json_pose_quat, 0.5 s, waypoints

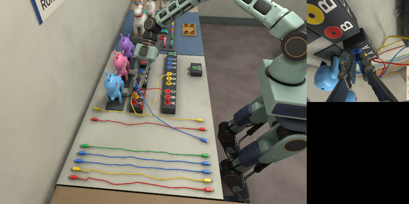R 640 13 75, 12 69 -72, -99 17 0, 11. Base. Camera 419 800 749, 13 -70 -70, -98 -19 1
{"arm": {"position": [0.640, 0.013, 0.075], "rotation": [0.289, -0.596, 0.709, 0.243], "gripper": 0.011}, "base": [0.000, 0.000, 0.000]}

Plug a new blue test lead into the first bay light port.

{"arm": {"position": [0.640, 0.012, 0.064], "rotation": [0.287, -0.596, 0.709, 0.243], "gripper": 0.000}}
